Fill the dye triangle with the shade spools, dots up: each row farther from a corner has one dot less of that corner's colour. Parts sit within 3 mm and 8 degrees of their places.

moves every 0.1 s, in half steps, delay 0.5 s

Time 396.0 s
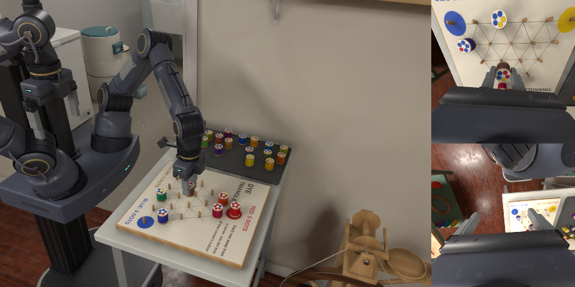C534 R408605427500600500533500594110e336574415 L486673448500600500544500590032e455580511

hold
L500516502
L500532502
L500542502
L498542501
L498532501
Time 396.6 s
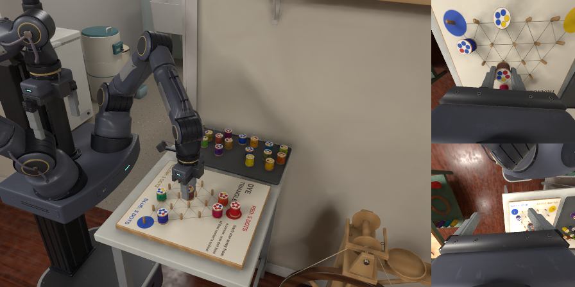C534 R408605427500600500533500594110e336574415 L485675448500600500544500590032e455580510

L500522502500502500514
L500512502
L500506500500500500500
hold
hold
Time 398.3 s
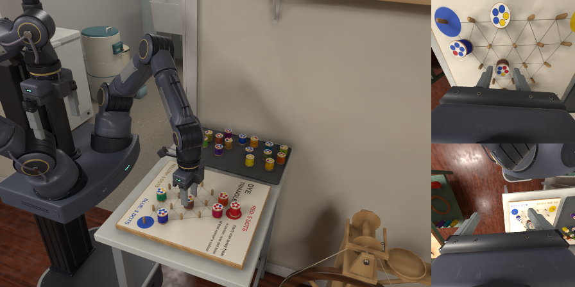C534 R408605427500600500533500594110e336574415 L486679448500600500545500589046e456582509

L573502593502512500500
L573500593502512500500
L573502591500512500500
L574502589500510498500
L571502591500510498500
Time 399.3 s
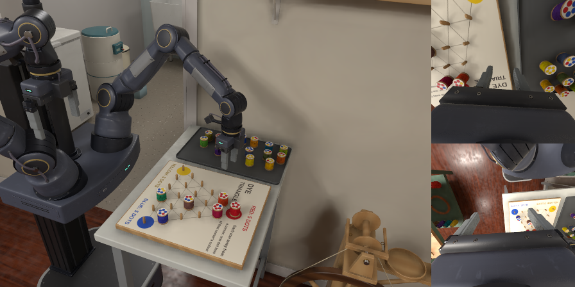C534 R408605427500600500533500594110e336574415 L521674492500600500560500580046e466581537

L532526540
L521528525
L509526512502500500500
L501520504
L500510502
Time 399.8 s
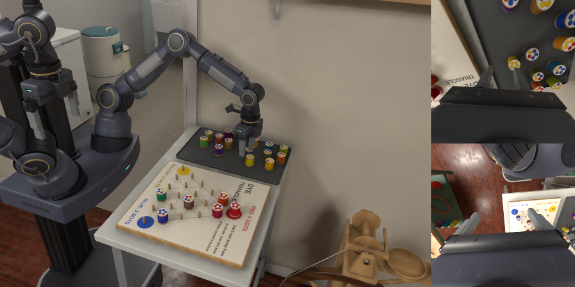C534 R408605427500600500533500594110e336574415 L536676511500600499565501576046e473588545

hold
hold
L498514500
L498528500
L498538500
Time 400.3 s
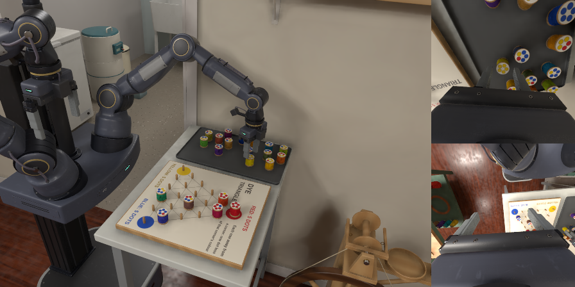C534 R408605427500600500533500594110e336574415 L539682515500600500566500575046e475591546

L500538500498500500481
L500530502
L498516501
L498506500
hold
hold
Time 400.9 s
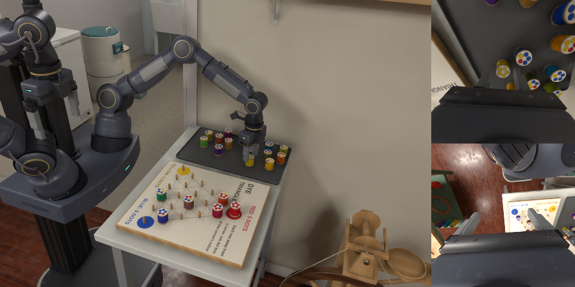C534 R408605427500600500533500594110e336574415 L539686515500600500566500575046e476593545

hold
hold
L498502500500500500492
hold
hold
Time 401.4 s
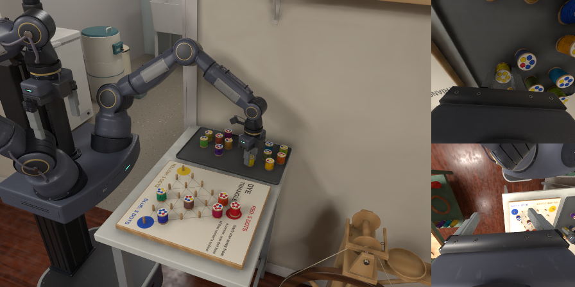C534 R408605427500600500533500594110e336574415 L539690515500600500566500575032e478594545

L498488501
L498472501
L496444499
L492424498
L471422493500498500500
L446438485502496500500
L419462477502492500500
L400484470500492500500
L390496468498492501500
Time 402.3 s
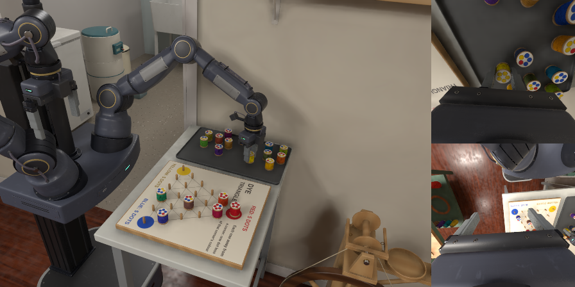C534 R408605427500600500533500594110e336574415 L539682514500600500566500575032e474589546

L386500467500490502500
L390502468500490502500
L391502466500490500500
L390502468500492500500
L394502469500492500500
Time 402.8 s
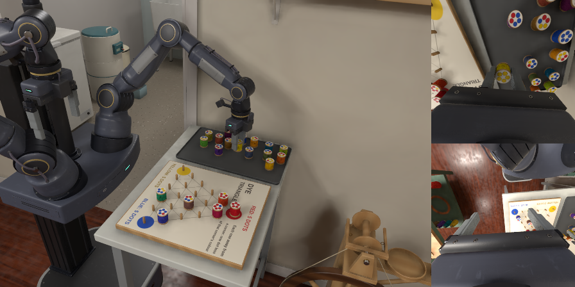C534 R408605427500600500533500594110e336574415 L523671510501600500562499578032e463578547

L407508474500494502500
L423516478500496502500
L452524487
L473524492
L489518495
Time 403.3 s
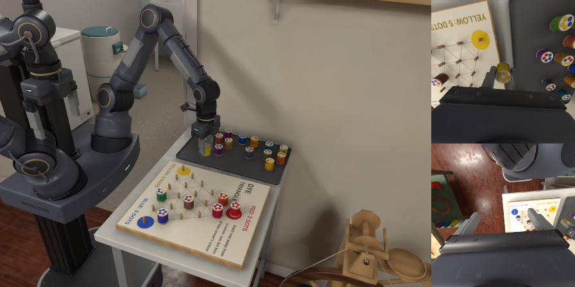C534 R408605427500600500533500594110e337574415 L494670501501600500555499583032e449568548

L496512499
L500506502498498500500
hold
L501500502500500500500
L500502500
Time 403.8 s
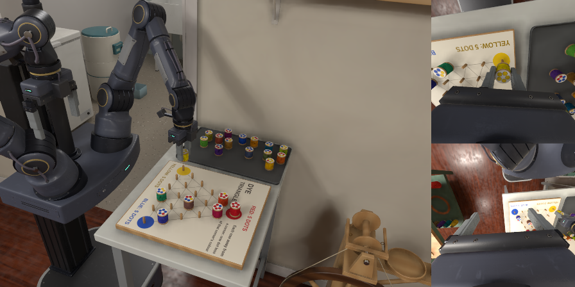C534 R408605427500600500533500594110e336574415 L477674496500600500553500585032e445566546

L500504500
L500516500
L500532500
L500542502
L498544501
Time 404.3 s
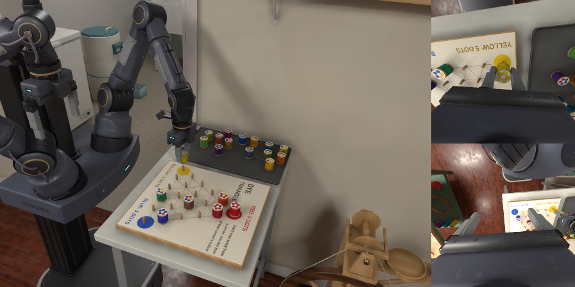C534 R408605427500600500533500594110e336574415 L477676496500600500552500585032e445566546

L498534501
L500522500500500500514
L500510500
L500506500
hold
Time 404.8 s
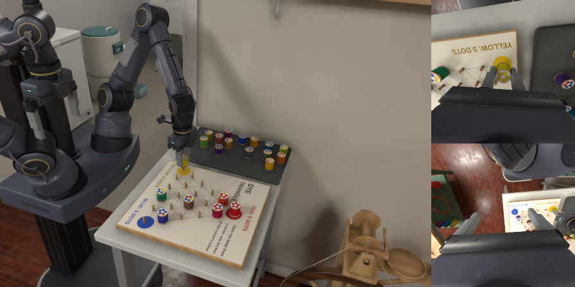C534 R408605427500600500533500594110e336574415 L477682496500600500552500585032e449568542

hold
hold
hold
hold
L500488502
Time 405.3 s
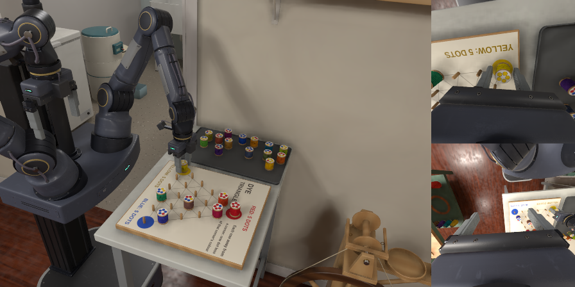C534 R408605427500600500533500594110e336574415 L477686495500600500552500585046e451569540

L500474502
L503458505
L510448511500498500500
L528456531500496500500
L549472555500492500500
L565490573500490500500
L575498581500488500500
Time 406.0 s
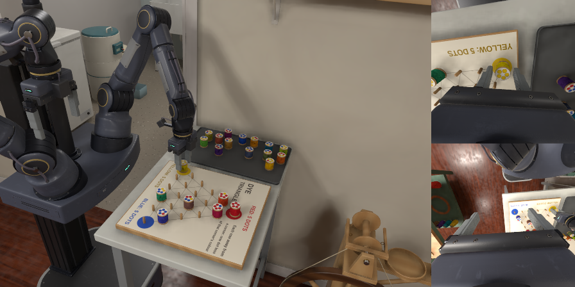C534 R408605427500600500533500594110e336574415 L477681496500600500552500585046e448567543

L575504581500488500500
L570504576500488500500
L562508570502488500500
L555514562502490499500
L542522547500494498500
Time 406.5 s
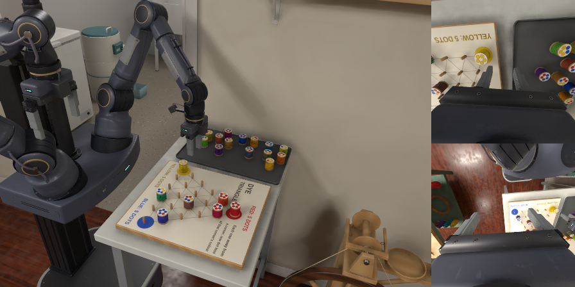C534 R408605427500600500533500594110e336574415 L488674508500600499547500588046e445566551

L534526537
L520528521500498500500
L510526511
L503518505
L501510502
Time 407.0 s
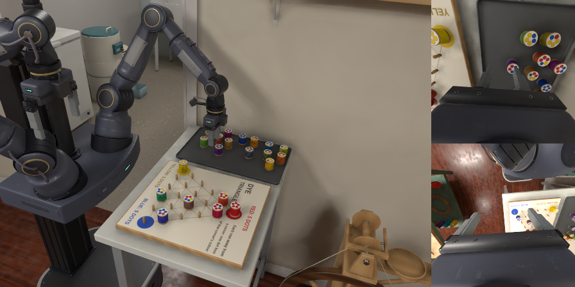C534 R408605427500600500533500594110e336574415 L506676527500600500537500593046e451570557

hold
hold
L498502500
hold
hold
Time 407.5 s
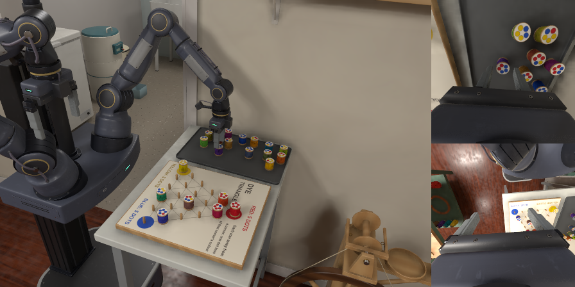C534 R408605427500600500533500594110e336574415 L509681531500600500537500593046e455573556

hold
L500514500
L500528500
L498538500
L498538501500500500481
L498528501
L500516502
L500508500
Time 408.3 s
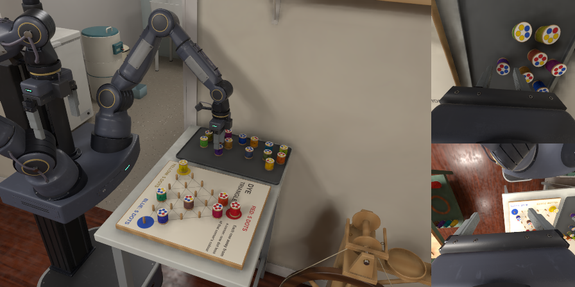C534 R408605427500600500533500594110e336574415 L509684531500600500537500593046e457574556

hold
hold
hold
L498502500500500500492
hold
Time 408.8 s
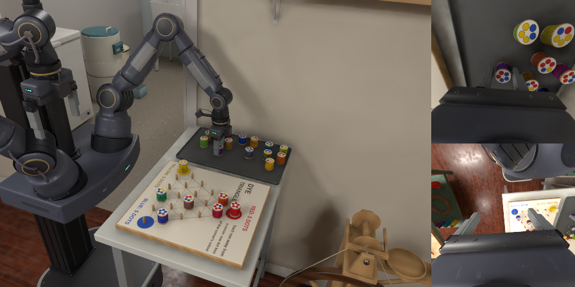C534 R408605427500600500533500594110e336574415 L509690531500600500537500593034e460576555

hold
L500490500
L500472500
L499446498
L496426493
L490424473
L485436449
L478460421
L469484402e503498470
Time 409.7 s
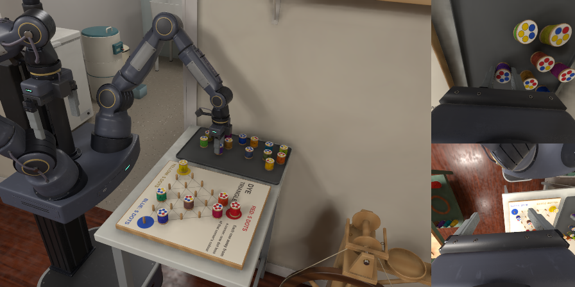C534 R408605427500600500533500594110e336574415 L509688531500600500537500593032e458575555

L466498391
L466502389
L464502389
L466502391
L464502389
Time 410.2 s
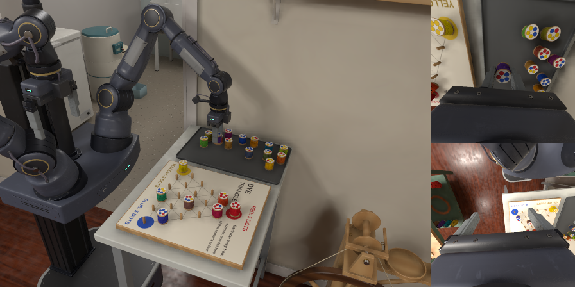C534 R408605427500600500533500594110e336574415 L505670518500600500537500593032e451569552

L466502391
L466500389
L466502389
L466502391
L465502393
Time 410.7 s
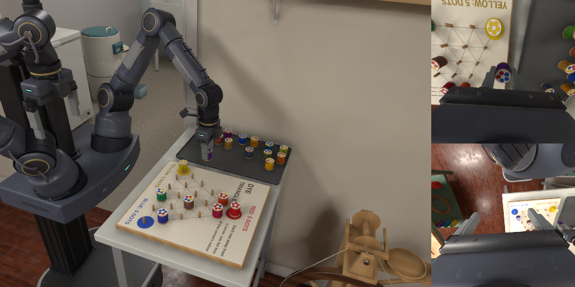C534 R408605427500600500533500594110e336574415 L497670491500600500537500593032e453571541

L467500396
L469502402
L474510418
L479518433
L487522458
